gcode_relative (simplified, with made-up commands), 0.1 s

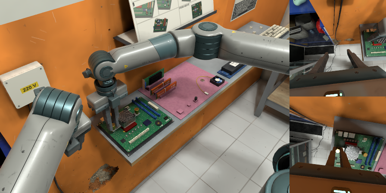R 618 204 904, 0 0 -100, 1 -100 0, 17. L 539 412 1009, 37 2 -93, 8 -100 1, 79. Base. Camera 122 486 1533, 56 -50 -66, -68 -73 -2

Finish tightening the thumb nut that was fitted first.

T1 G91 G1 X0.0 Y-0.1 Z-0.4 A-0.1 B-0.1 C-7.5 S0.3
